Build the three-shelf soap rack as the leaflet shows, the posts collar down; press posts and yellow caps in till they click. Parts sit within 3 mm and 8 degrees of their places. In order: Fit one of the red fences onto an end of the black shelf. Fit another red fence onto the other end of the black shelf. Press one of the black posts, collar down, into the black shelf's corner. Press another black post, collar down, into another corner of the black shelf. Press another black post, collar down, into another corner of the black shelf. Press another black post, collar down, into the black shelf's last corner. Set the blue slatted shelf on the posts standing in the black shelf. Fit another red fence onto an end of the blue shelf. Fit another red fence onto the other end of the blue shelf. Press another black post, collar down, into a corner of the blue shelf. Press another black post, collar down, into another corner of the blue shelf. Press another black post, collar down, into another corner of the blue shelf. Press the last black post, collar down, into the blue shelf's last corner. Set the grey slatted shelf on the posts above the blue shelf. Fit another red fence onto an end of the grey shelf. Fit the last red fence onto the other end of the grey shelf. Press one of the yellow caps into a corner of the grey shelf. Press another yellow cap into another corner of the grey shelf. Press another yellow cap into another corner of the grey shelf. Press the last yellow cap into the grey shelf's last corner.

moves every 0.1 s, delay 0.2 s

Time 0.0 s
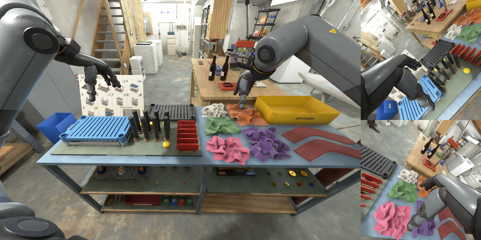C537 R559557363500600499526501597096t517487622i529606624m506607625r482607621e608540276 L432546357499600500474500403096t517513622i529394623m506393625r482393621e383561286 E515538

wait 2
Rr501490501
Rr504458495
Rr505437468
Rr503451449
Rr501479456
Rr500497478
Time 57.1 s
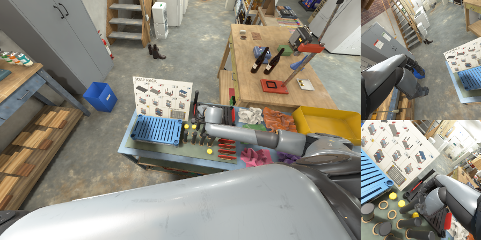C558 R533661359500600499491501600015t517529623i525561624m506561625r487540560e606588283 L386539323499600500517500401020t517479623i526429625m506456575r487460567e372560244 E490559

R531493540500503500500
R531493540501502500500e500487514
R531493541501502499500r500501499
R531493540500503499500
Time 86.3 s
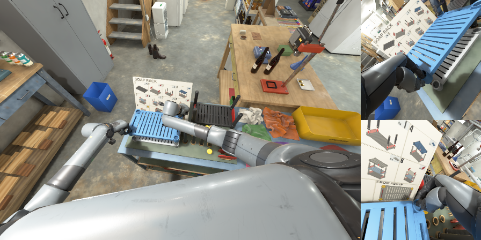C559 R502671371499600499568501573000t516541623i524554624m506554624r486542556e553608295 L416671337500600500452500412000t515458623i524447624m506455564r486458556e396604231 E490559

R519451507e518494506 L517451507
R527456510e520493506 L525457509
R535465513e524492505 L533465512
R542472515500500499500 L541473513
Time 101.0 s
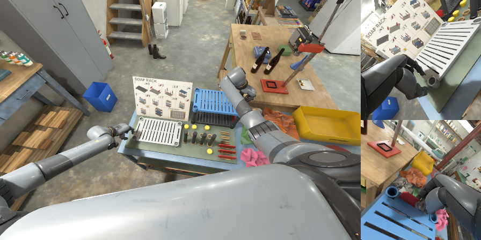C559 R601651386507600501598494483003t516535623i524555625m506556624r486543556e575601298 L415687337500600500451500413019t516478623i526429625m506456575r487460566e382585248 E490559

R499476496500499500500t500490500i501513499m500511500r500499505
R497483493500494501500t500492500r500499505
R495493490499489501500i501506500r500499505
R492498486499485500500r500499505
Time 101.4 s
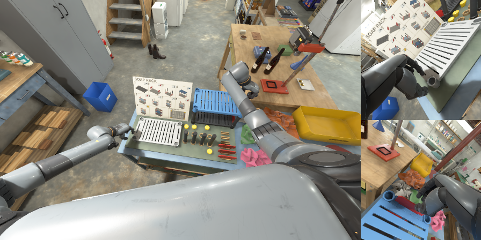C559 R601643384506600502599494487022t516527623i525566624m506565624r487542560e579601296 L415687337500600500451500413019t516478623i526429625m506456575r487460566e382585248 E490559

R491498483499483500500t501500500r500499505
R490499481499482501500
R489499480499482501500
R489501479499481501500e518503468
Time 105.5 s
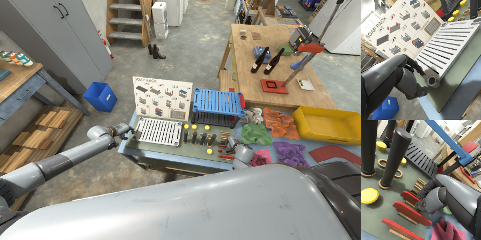C558 R578698323500600500514500599001t517536623i524553625m506553624r487540566e600600229 L415687337500600500451500413019t516478623i526429625m506456575r487460566e382585248 E490559

R500494500i499489495m500492496r500500497
R500487500r500500497
R500476501r500500497
R498465503
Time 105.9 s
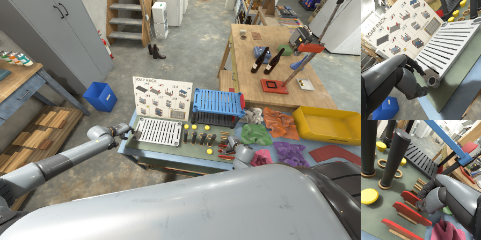C559 R578696323500600500514500599000t517538623i524553624m506553624r487540562e601599228 L415687337500600500451500413019t516478623i526429625m506456575r487460566e382585248 E490559

R496461507i499489496r500501497e521479506
R493462511499499500500
R492469513499493500500
R491475515500487501500r500501499
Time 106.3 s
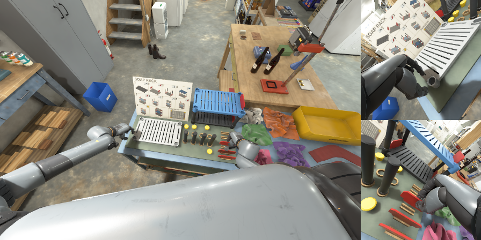C558 R576681326500600500514500599000t517538623i524553625m506553624r487541558e610591231 L415687337500600500451500413019t516478623i526429625m506456575r487460566e382585249 E490559

R487474522501484501500
R483470529501482501500
R480468532500481501500
R480467532500482501500
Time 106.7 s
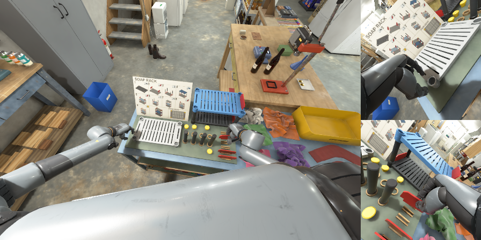C558 R570667336499600500491500600000t517538623i524553625m506553624r487542557e618582243 L415687337500600500451500413019t516478623i526429625m506456575r487460566e382585249 E490559

R480468532501482501500
R480470531501482501500
R480472530500481501500
R481476530500481501500
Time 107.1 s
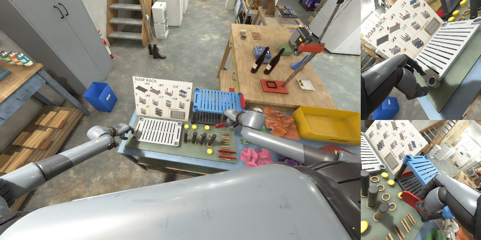C559 R562655348498600501467499594000t517538623i524553625m506553624r487542557e622570261 L415687337500600500451500413019t516478623i526429625m506456575r487460566e382585248 E490559

R481480529500482501500
R481482529500482501500
R481484529500482501500
R479486529501482501500m500494497r500501499
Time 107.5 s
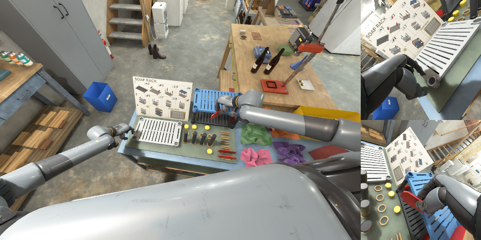C559 R554645361497600500442498581000t517538623i524553625m506553624r487542557e620561278 L415687337500600500451500413019t516478623i526429625m506456575r487460566e382585248 E490559

R479490528501482500500
R479493528500482500500
R478496528500481501500
R478499527501481501500
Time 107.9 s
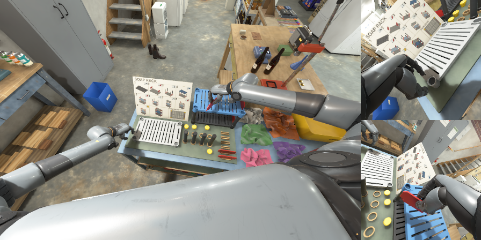C558 R545639374496600500422497562000t517538623i524553625m506553624r486543556e612563293 L415687337500600500451500413019t516478623i526429625m506456575r487460566e382585248 E490559

R479502526501482501500
R480503525501482500500
R480504524501482500500
R481504523501483501500
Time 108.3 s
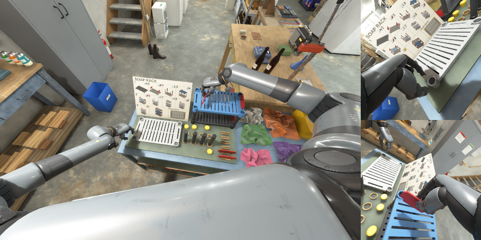C559 R535639386494600499408495538000t517538623i524553625m506553624r486543556e599570305 L415687337500600500451500413019t516478623i526429625m506456575r487460566e382585248 E490559

R486507517500488500500
R491509510500492500500
R496510504501496500500
R500509501
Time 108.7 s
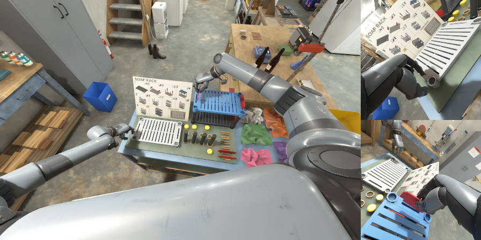C559 R528642395494600498402494517000t517538623i524553625m506553624r486543556e584574314 L415687337500600500451500413019t516478623i526429625m506456575r487460566e382585248 E490559

R501507500
R501504500
Rt503518493i499488495
hold
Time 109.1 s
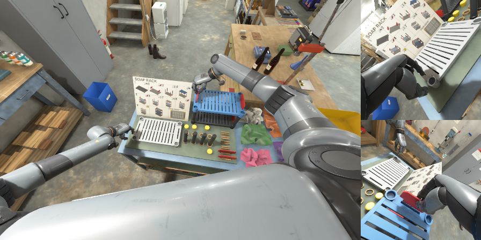C558 R527645396494600499401494515000t517538623i524553625m506553624r486543556e581575315 L415687337500600500451500413019t516478623i526429625m506456575r487460566e382585249 E490559

hold
R500500500
hold
hold
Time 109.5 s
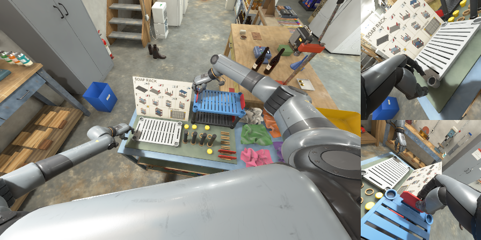C559 R527646396494600499401494515000t517538623i524553625m506553624r486543556e581575315 L415687337500600500451500413019t516478623i526429625m506456575r487460566e382585248 E490559

R499501500499500499500
R499503500498500498500
R499506500
R500508501499500499500
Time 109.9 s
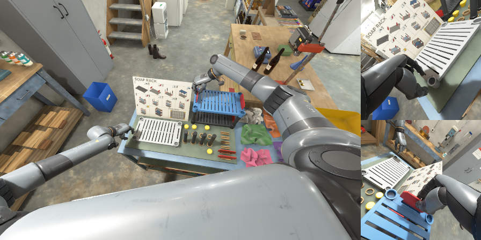C559 R527647396495600498401495515000t517538623i524553625m506553624r486543556e580575316 L415687337500600500451500413019t516478623i526429625m506456575r487460566e382585248 E490559

R500508500
R500508500
R500508500
R500508499
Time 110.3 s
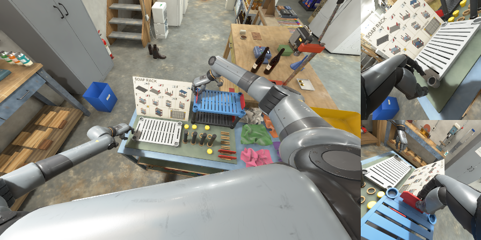C559 R527650396496600497401496515000t517538623i524553625m506553624r486543556e577577316 L415687337500600500451500413019t516478623i526429625m506456575r487460566e382585248 E490559

hold
hold
hold
hold
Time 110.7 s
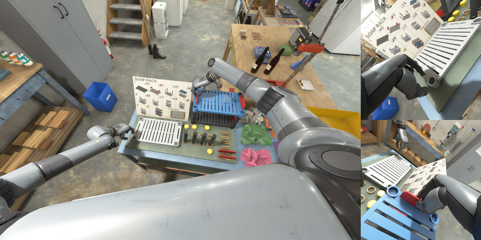C559 R527652396496600497401496515000t517538623i524553625m506553624r486543556e576577316 L415687337500600500451500413019t516478623i526429625m506456575r487460566e382585248 E490559

Rt502509498i499494498m500497499
R500499500t499500500i500499500m500499500
R500498500t500499500i500501500m500501500
R500498500t500499499i500501499m500502499
R500494500t500499499i500502499m500503499
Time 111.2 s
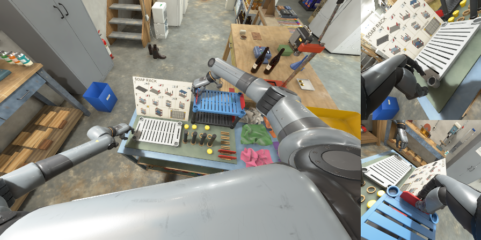C559 R527652396496600497401496515002t517536624i524554625m506554625r486543556e576577316 L415687337500600500451500413019t516478623i526429625m506456575r487460566e382585248 E490559

R500488500t500498500i500503500m500503500
R499481499t500491500i501512500m500509501r500498504
R499478497500501500500t500486501i501516500m500514501r500499505e515489498
R497483494500504500500t500483500i502517500m500517500r500499505
